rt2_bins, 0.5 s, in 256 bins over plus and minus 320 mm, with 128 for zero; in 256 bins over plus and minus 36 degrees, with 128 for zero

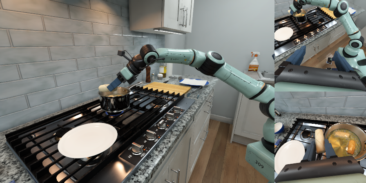R 632 -384 196, 72 -27 -64, -36 -93 -2, 31. L 288 65 344, 7 -75 -65, -100 -2 -9, 94. Camera 612 258 372, -14 -94 -31, -99 16 -2

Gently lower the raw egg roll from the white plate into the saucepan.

0 117 105 128 129 133 75 174 128 128 128 128 128 128 0
